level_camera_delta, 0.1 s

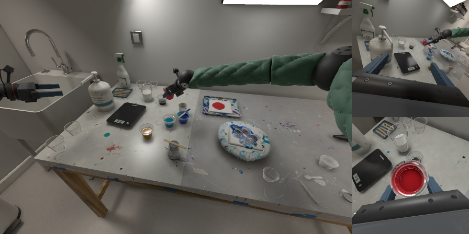R -38 447 774, -46 71 54, 76 0 65, 65. L -534 320 591, 76 25 60, 64 -11 -76, 110. Camera 584, 0 63 78, 100 0 0

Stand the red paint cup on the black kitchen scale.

R444500491500503500498 L500500500500500500500
